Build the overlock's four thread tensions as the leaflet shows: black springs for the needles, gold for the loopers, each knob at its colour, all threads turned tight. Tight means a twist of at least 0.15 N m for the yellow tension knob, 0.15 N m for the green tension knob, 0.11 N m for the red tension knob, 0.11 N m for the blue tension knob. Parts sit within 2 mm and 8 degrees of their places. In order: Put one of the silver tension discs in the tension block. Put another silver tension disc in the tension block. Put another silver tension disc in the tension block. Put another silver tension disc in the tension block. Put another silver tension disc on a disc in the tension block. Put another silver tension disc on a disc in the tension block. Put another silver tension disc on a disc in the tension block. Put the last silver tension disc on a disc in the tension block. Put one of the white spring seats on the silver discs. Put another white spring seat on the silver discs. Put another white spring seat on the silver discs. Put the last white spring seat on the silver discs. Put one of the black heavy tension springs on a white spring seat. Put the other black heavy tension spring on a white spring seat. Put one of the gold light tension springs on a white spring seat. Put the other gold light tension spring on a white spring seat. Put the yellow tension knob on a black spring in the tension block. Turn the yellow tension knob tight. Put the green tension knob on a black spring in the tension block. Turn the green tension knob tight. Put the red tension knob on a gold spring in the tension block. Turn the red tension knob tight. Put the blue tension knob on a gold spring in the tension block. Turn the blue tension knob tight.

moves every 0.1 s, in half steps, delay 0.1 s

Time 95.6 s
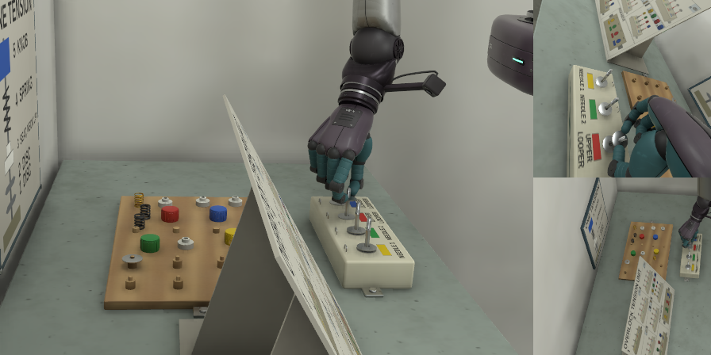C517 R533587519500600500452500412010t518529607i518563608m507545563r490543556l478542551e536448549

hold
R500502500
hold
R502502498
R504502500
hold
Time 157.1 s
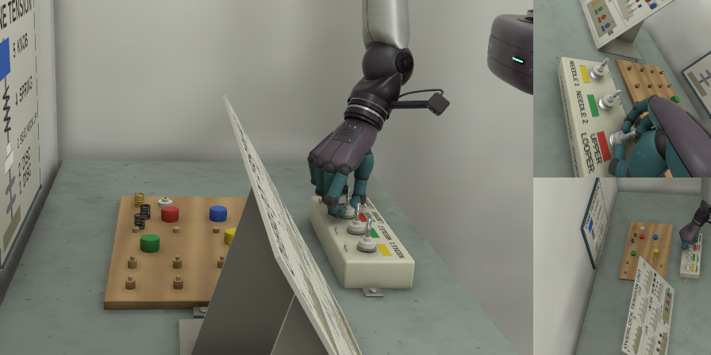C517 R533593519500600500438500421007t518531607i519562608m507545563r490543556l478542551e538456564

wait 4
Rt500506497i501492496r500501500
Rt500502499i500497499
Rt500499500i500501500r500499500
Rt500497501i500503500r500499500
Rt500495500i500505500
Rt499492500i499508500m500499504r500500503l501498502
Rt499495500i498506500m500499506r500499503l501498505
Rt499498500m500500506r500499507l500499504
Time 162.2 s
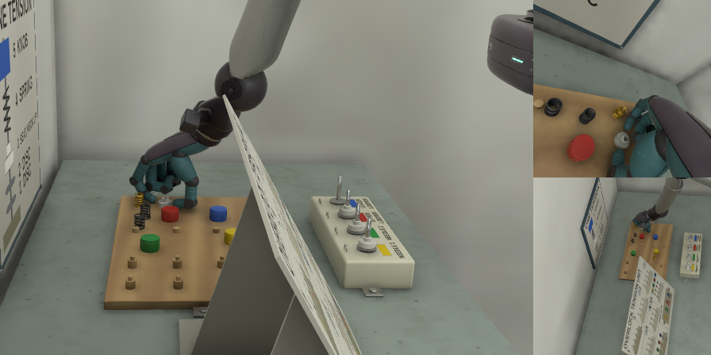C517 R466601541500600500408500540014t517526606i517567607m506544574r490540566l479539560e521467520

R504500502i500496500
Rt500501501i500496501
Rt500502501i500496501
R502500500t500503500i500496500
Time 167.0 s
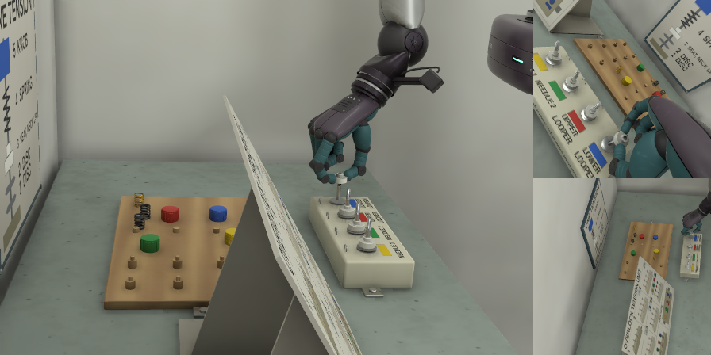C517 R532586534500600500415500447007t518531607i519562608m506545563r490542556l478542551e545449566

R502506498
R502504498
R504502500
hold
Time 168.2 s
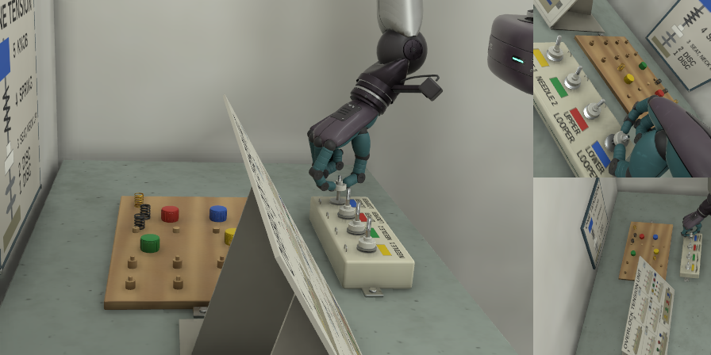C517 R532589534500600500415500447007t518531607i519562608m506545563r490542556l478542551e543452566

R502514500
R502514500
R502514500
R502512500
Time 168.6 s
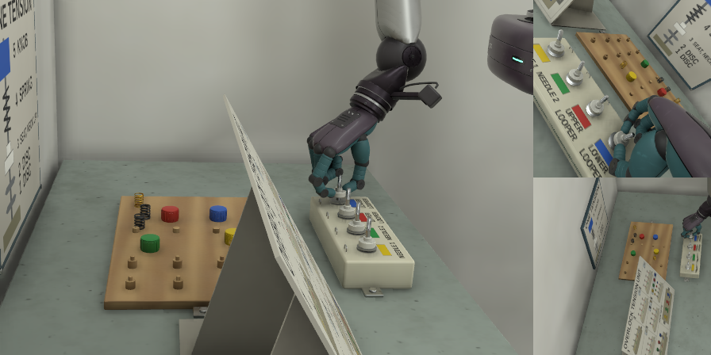C517 R532592534500600500415500447007t518531607i519562608m506545563r490542556l478542551e541455567

hold
hold
hold
R502500500t501506497i500493496
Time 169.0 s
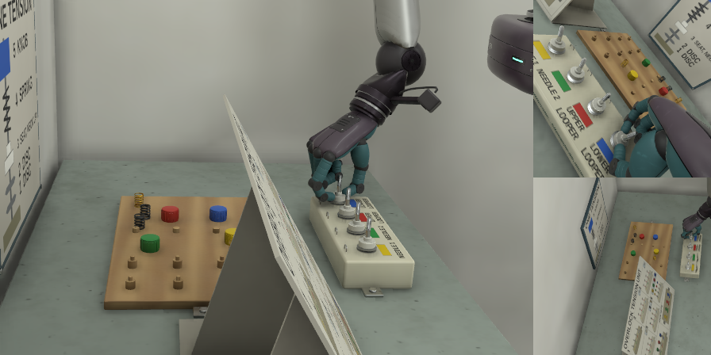C517 R532593534500600500415500447007t518531607i519562608m506545563r490542556l478542551e541456567

Rt500502499i500498499
Rt500499500i500501500
Rt500496501i501503500
Rt499495500i500504500
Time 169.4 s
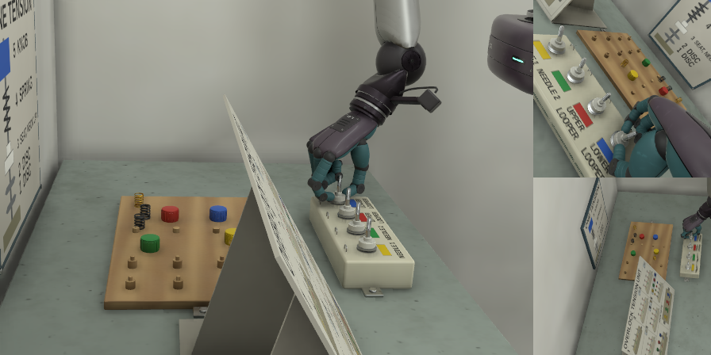C517 R532593534500600500415500447009t518529607i519563608m506545563r490542556l478542551e541456567

hold
Rt499499499i499502500m500499503r500499502l500499502
Rm500499506r500499504l501498503
R502496498t500501500m500500507r501497505l501498505
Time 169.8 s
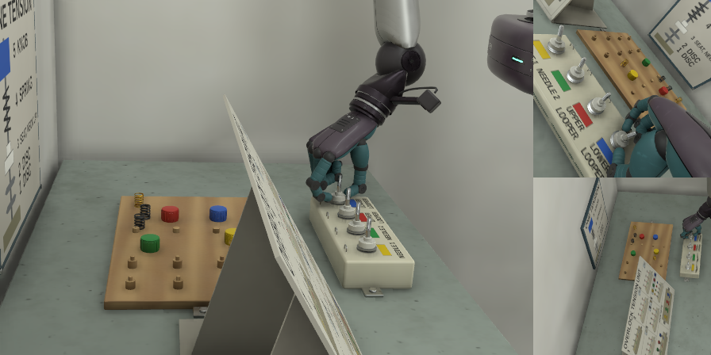C517 R531593534500600500415500447014t517526606i518566608m506544564r490542557l478541552e541456567

R502484498m500500506r500499506
R502468498m500500505
R502450500m500500504r500501503l500500502
R502436500r500500502
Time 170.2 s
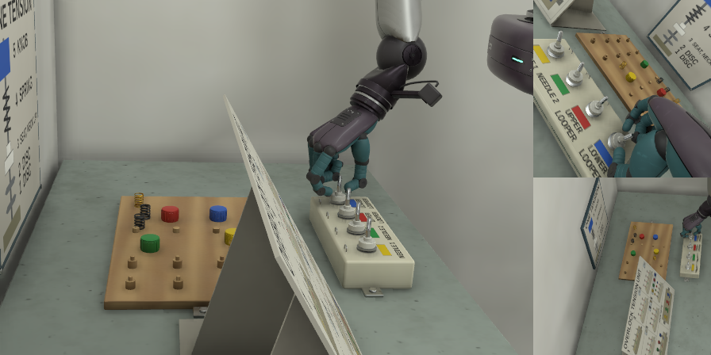C517 R531589534500600500415500448013t517527607i518567608m506544572r490540564l479539557e542453566

R502428500m500500501r500500502l500500502
R502428498
R502450500
Rl501500501
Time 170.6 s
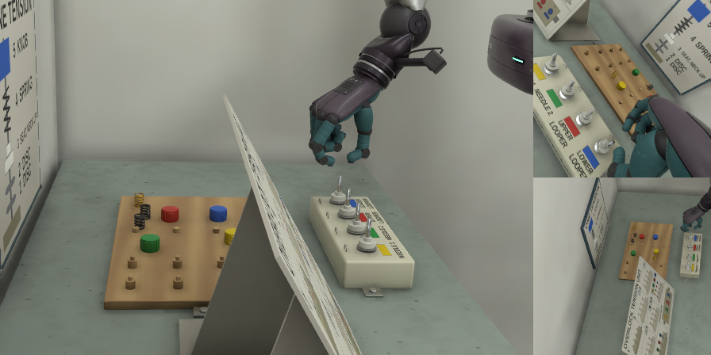C517 R532576534500600500415500448013t517527607i518567608m506544574r490540566l478539559e552438562

R502494500
hold
hold
Rt500499501i499501502m500500501
Rt501494509i499509511m499501512
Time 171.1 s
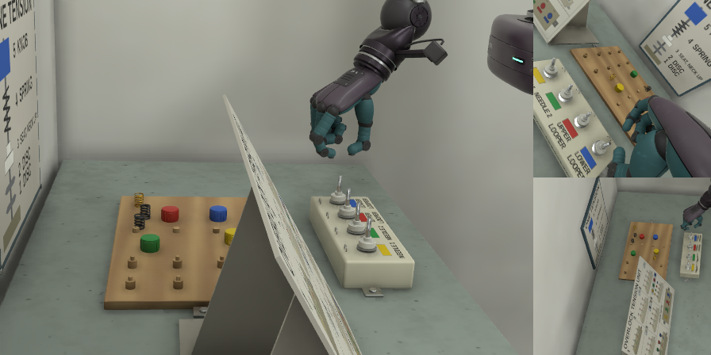C517 R532576534500600500415500447013t517527607i517567608m506544574r490540566l479539560e553437562

Rt500480517i501524517m499509532
Rt499469515i503532513m498538546
Rt500469506i506524504m501559535
Rt498481499i504510499m501544516
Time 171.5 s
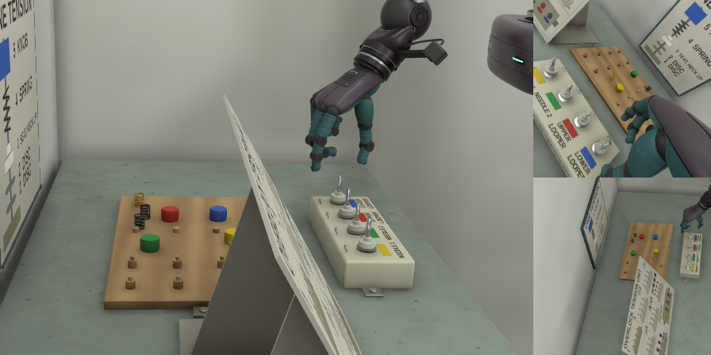C517 R532576534500600500415500447066t517501625i519598626m505567618r490540566l479539560e553437562

Ri504505499m502526502
Rm501510499
Rt499499500m500506500
Rt499506502i500495501m500496500
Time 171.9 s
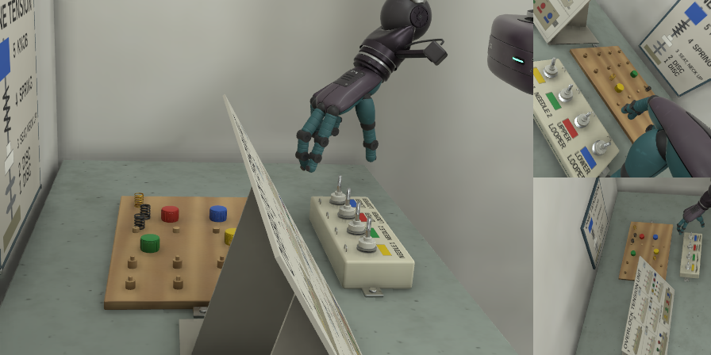C517 R532576534500600500415500447096t515488623i524606624m506605625r490540566l479539560e553437562

R488496499t500518502i500488501m500487500
R470494495500498500500t500515501i500487500
R442492493500494500500t500510500i500489500m500488500
R420494491500492500500t500508499i500488500m500488500
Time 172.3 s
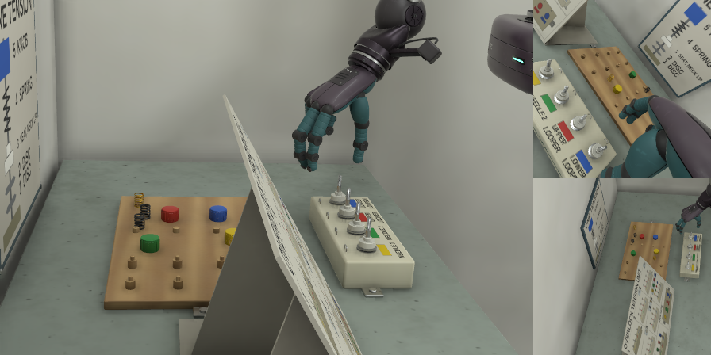C517 R527575533500600500416500446072t515504625i524591625m506592625r490540566l479539560e553436561

R400498491500492500500t500512500i500488500m500488500
R386500490500492500500t500512500i500489500m500488500
R378502489500492500500t500511500i500488500m500488500
R377504487500492502500t500509500i500488500m500488500e480540524
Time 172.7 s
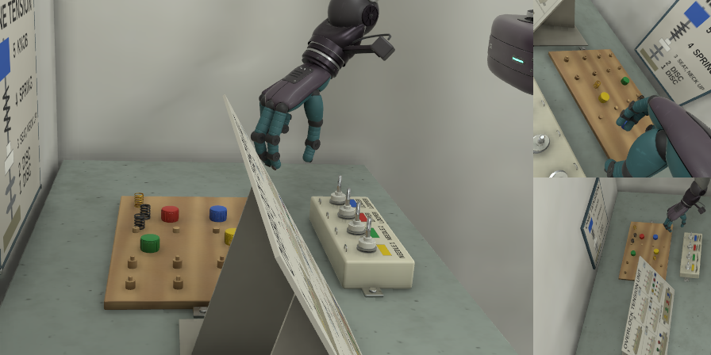C517 R507575531501600500419500442043t515518625i524575626m506575625r490540566l479539560e550439561

R378506489500494502500t500509500i500495500m500493500e472546520
R378508489500494502500t500503500i500495500m500495500e457544492
R376512489500494502500t500504500m500497500
R379518488500492500500i500498500m500499500
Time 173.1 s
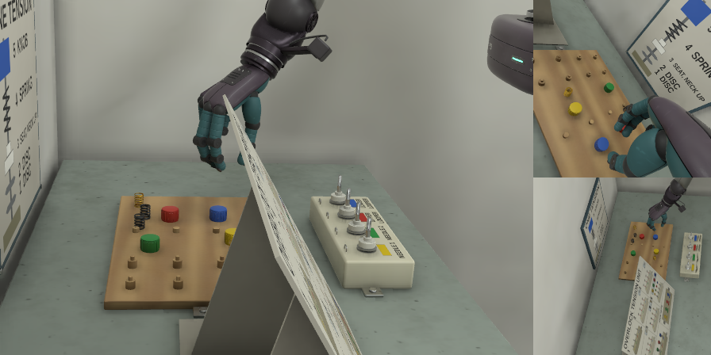C517 R485577529500600500421500439027t515525625i524567626m506567625r490540566l479539560e542447560

R381528488500492500500t501508498i500496499m500496499r500500499l500500499
R387536488500492500500t500502500i500499500m500499500r500500501l500499500
R410544492500494502500r500500501l500500501
R440548495500494502500l500500501
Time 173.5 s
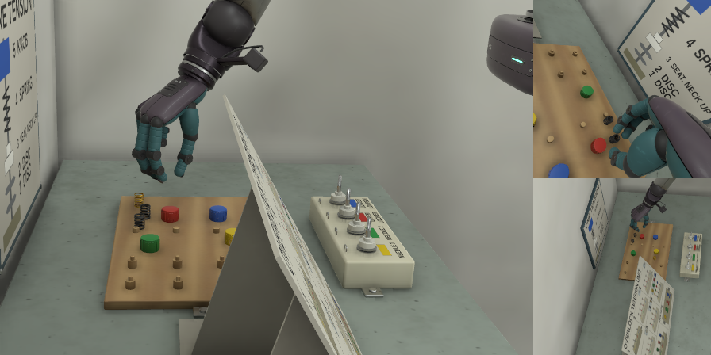C517 R466582527501600500424500435021t515529624i524565625m506565625r490540566l479539559e532454548

R470538497e478548498
R488522499r500500499
R498508502
hold
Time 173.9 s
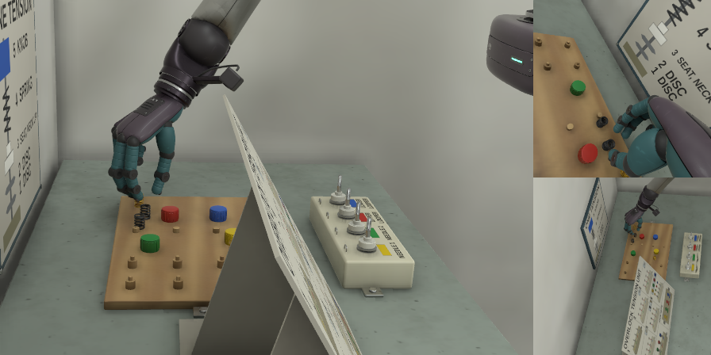C517 R460589526500600500426500433022t515528625i524566626m506565625r490540566l479539560e526463545

R502500500
hold
hold
R502512498
R502526498
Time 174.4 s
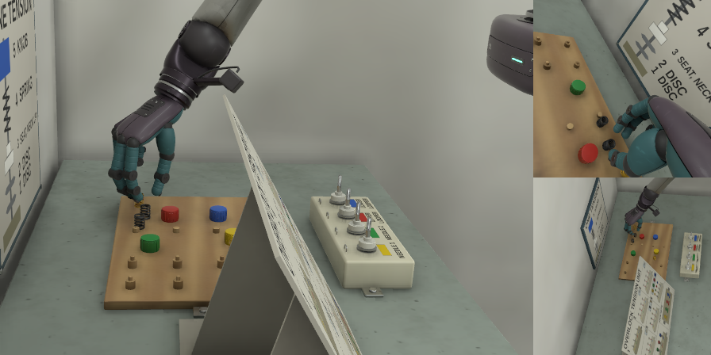C517 R460589526500600500425500433022t515528625i524566626m506565625r490540566l479539560e526464546

R502534498
R500532500
R502524500
R502516500
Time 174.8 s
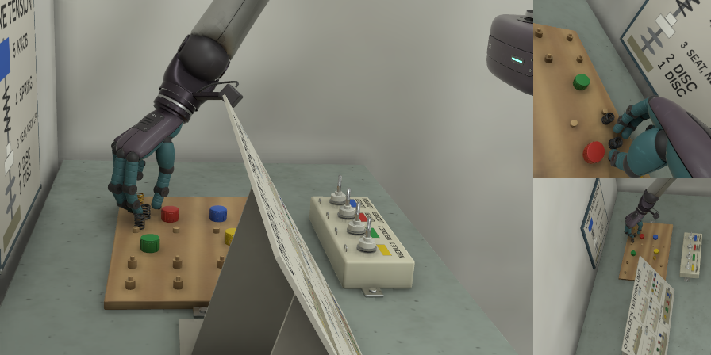C517 R460595526500600500425500433022t515528625i524566626m506565625r490540566l479539560e525468546

hold
R502502500
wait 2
Rt500506500i500495500m500495500
hold
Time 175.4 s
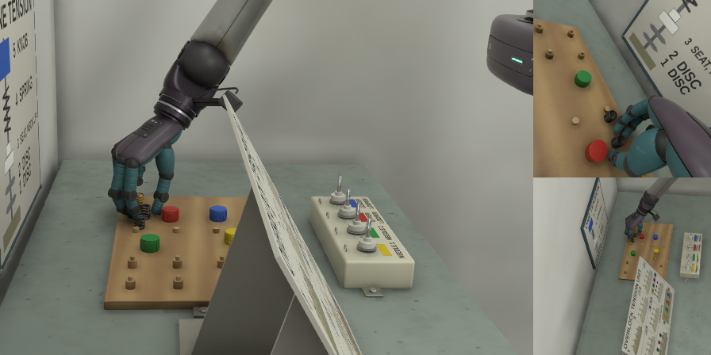C517 R460596526500600500425500433022t515528625i524565626m506565625r490540566l479539560e525470547

Rt500506500i500494500m500495500
Rt500506500i500494500m500495500
Rt500506500i500494500m500495500
Rt500502499i500498499m500499499
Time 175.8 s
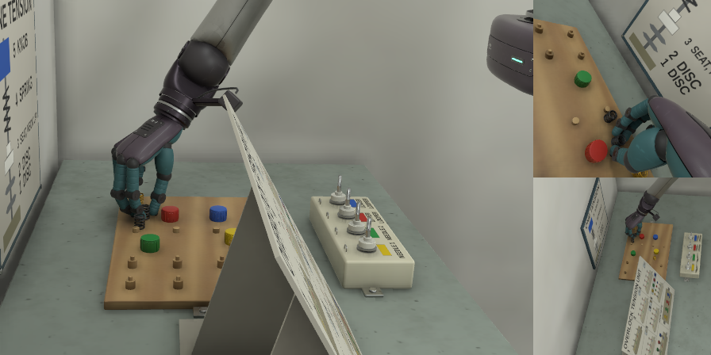C517 R460596526500600500425500433010t515534625i524559626m506559626r490540566l479539560e525470547

Rt500507497i499497498m500498498l500500499
Rt501511496i499495498m500496498r500500497l501500497
R502494500t501512496
R502486500i498494498r500500497l501500497
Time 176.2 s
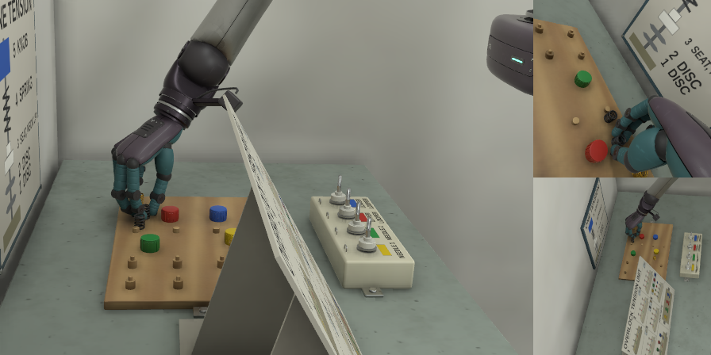C517 R460596526500600500425500433008t515535624i524558626m506559625r490540564l479539558e525470547

R502472500r500500497l501500497
R502458500t502510497m499495498
R510446497i499493498r500500497l500500498
R527438488502496500500l500500498e522442496
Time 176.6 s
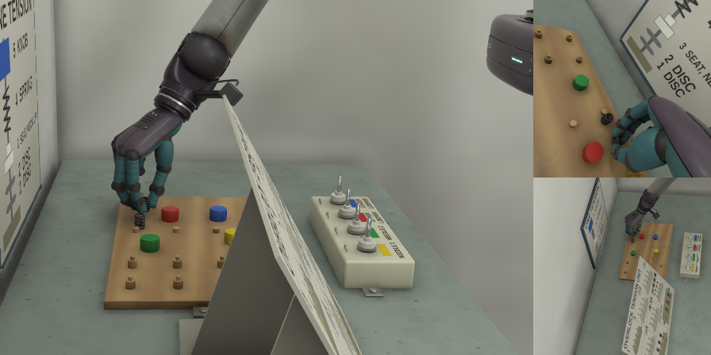C517 R460591526500600500425500433007t515536624i524559626m506558625r490540561l479539555e526464545

R550440476500492500500m500496498r500501497l500500498
R575446464500486500500
R594458454500484500500r500501498l500501498
R605466449500484500500
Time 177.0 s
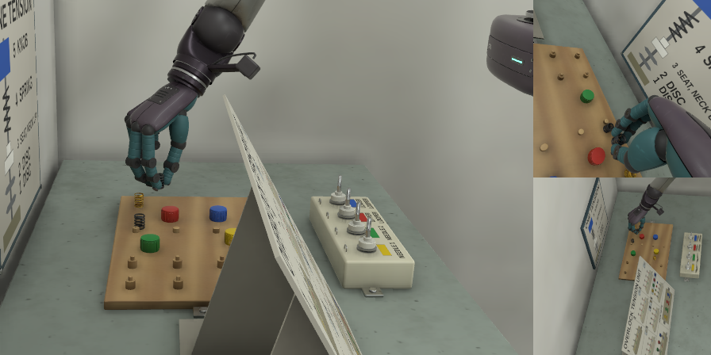C517 R468582523500600500428500430007t515536624i524558626m506558625r490541558l479539553e531455547

R609474447500484498500e541460536
R611480447500484498500r499501499l500501499e540470544
R611484447500484498500e540484554
R611486445498484500500e539494560
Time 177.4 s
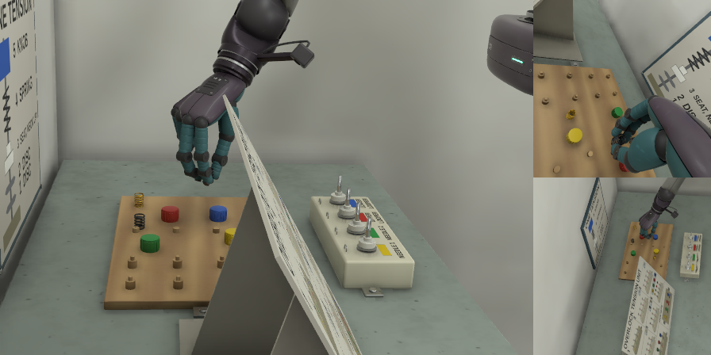C517 R489577512500600500436500423007t515536624i524558626m506558625r490541556l478541551e540446556

R611490445498484500500r500502499l500501500e527492534
R613492444498484500500e509478487
R613496444500484500500
R611498443502484500500
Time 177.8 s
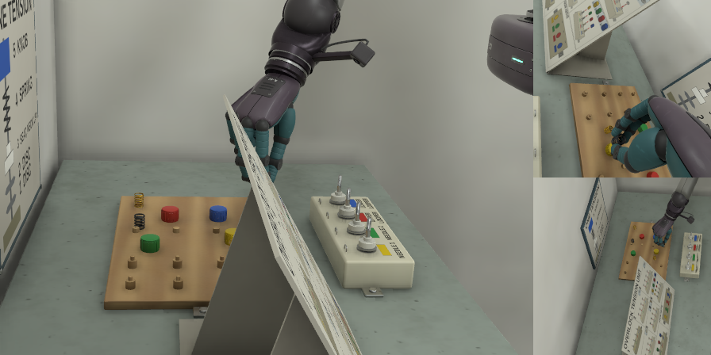C517 R509575503500600499444499417007t515536624i524558626m506558625r490543556l478542551e543442556

R609500445500484500500
R609502447500484500500
R600504454500486500500
R583508463500488500500
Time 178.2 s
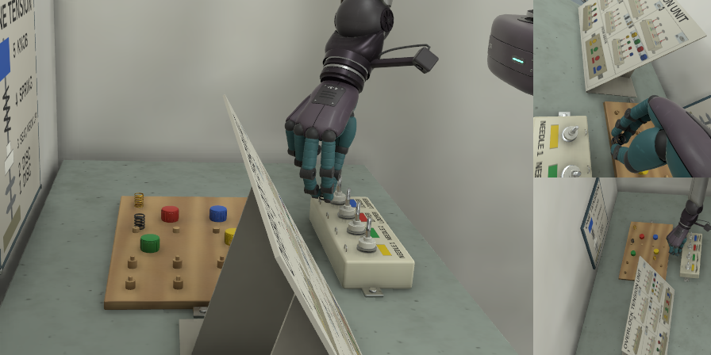C517 R528575493500600500453500412007t515536624i524558626m506558625r490543556l478542551e540438541

R556510475500490498500
R529510486
R512508495
R504504500500500500500
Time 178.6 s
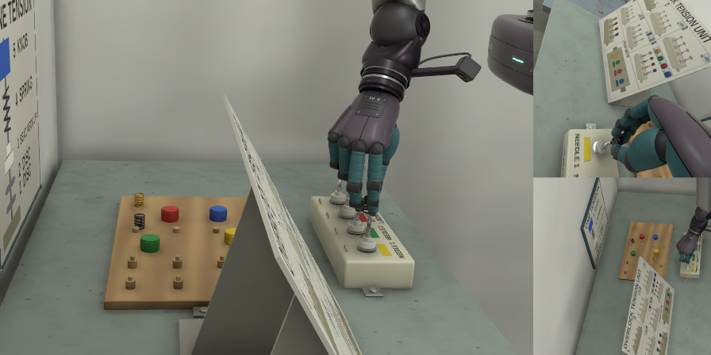C517 R537577489500600500457500410007t515536624i524558626m506558625r490543556l478542551e537440535

hold
Rt502510497i498492497
hold
hold
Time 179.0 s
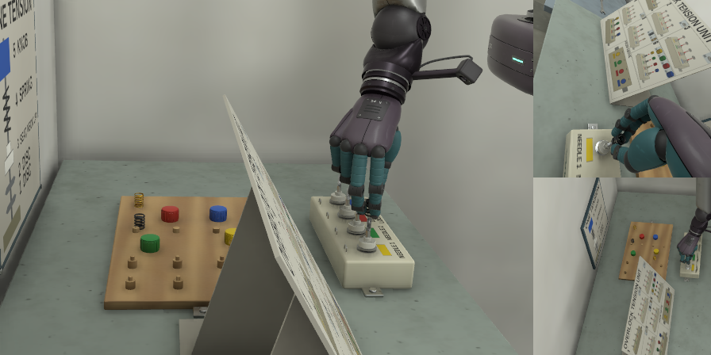C517 R537577489500600500457500410007t515536624i524558626m506558625r490543556l478542551e537440535

hold
hold
R500498502
hold
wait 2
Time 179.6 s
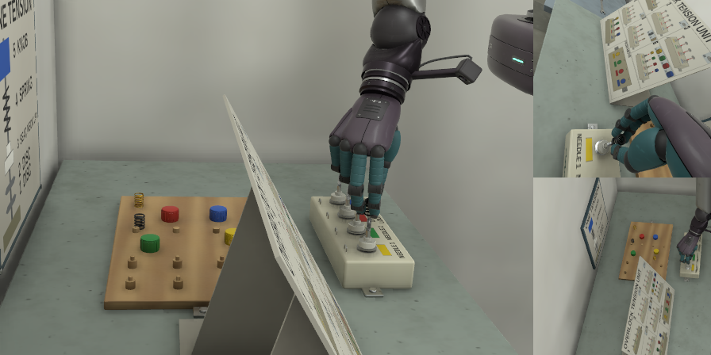C517 R537577489500600500457500410007t515536624i524558626m506557625r490543556l478542551e537440536

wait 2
R502502500
R502504500
R502506500
R502506502
R504506502
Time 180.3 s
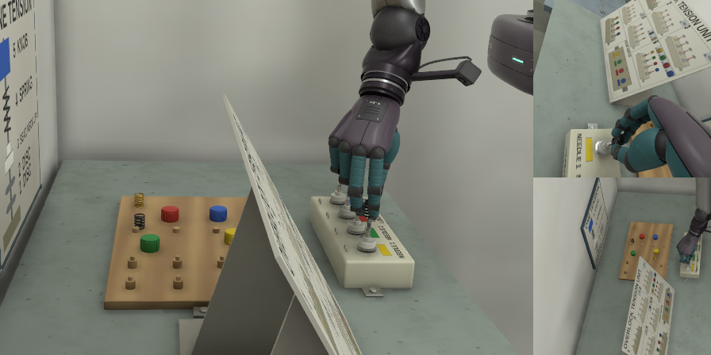C517 R537578489500600500457500410007t515536624i524558626m506557625r490543556l478542551e536441535

R504508502
R502510500
R502512500
R502512500
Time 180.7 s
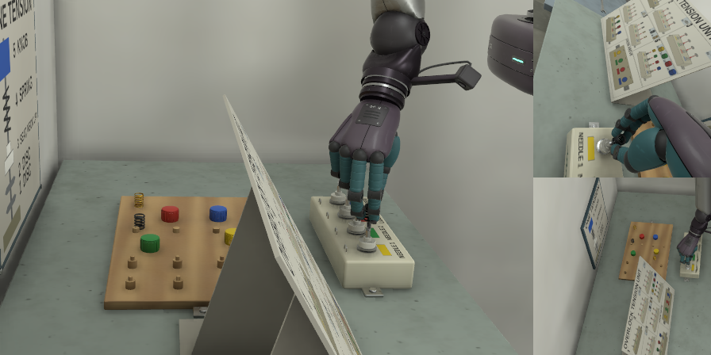C517 R537580489500600500457500410007t515536624i524558626m506557625r490543556l478542551e535443535

R502512500
R502512500
R502512502
R502512502
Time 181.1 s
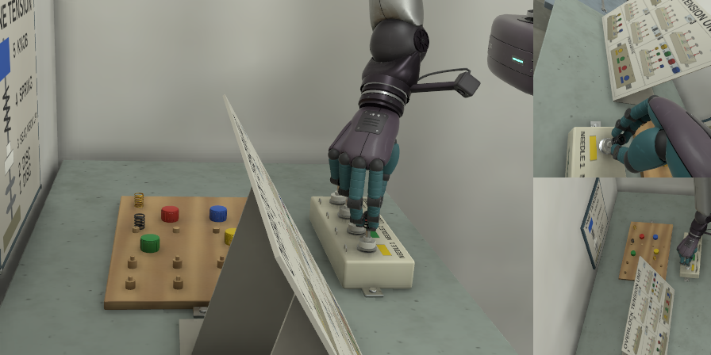C517 R537582489500600500457500410007t515536624i524558626m506557625r490543556l478542551e533446534

R500514502
R500512500
R500508500
R502504498
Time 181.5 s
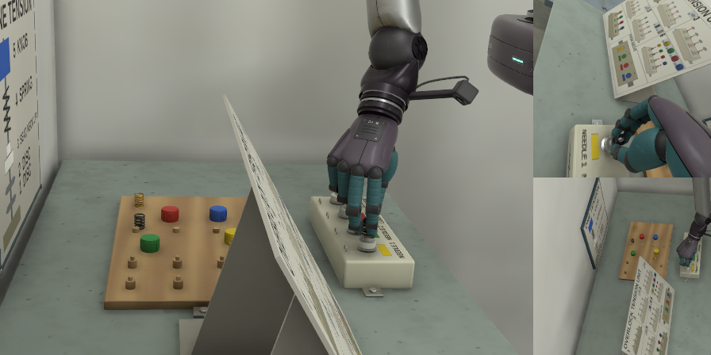C517 R537584489500600500457500410007t515536624i524558626m506557625r490543556l478542551e531448534

R504502500
R506500503
R504500504
R502500504
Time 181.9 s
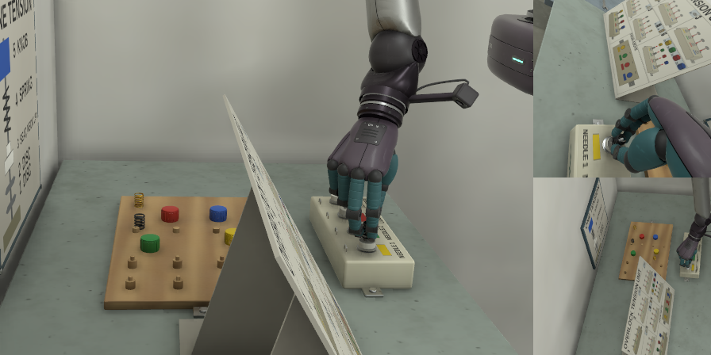C517 R537585489500600500457500410007t515536624i524558626m506557625r490543556l478542551e531449534

R498500502
R498500500
R500502500
R502504500
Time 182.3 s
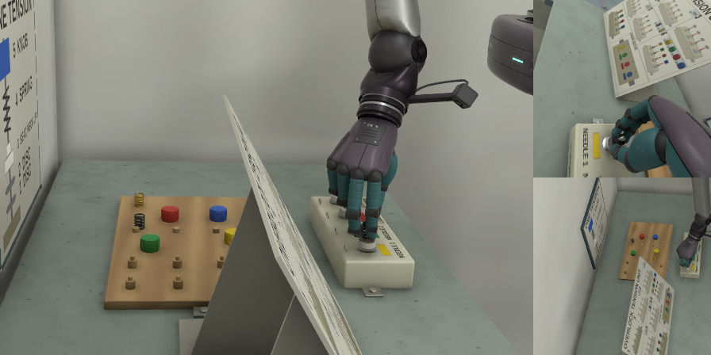C517 R537585489500600500457500410007t515536624i524558626m506557625r490543556l478542551e531449534

R504504500
hold
hold
Rt503510497m500497499
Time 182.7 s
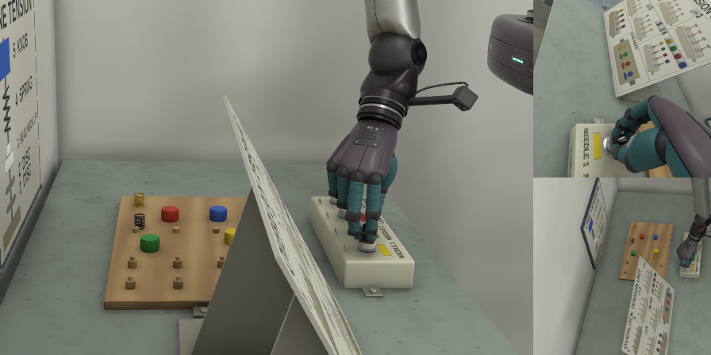C517 R537586489500600500457500410007t515536624i524558626m506557625r490543556l478542551e530450534

hold
Rt502508498i498494498m500498499
Rt500503499i499497499m500499499
Rt500499500i500501500m500501500
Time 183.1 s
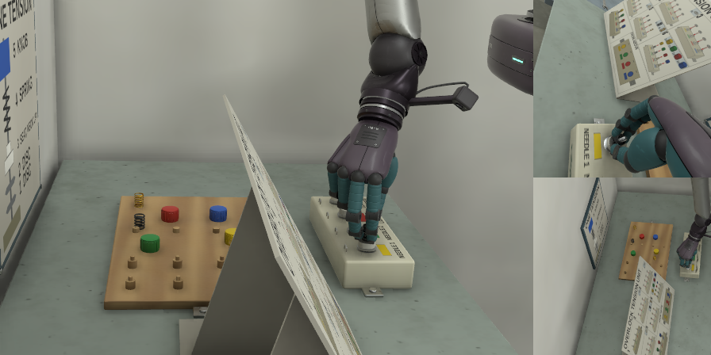C517 R537586489500600500457500410007t515535624i524558626m506558625r490543556l478542551e530450533

Rt500497500i500503500m500503500
Rt500496500i500505500m500505500
Rt500493500i500507500m500508500r500499502l500499501
Rt500495500i500505500m500505501r500498506l501498505
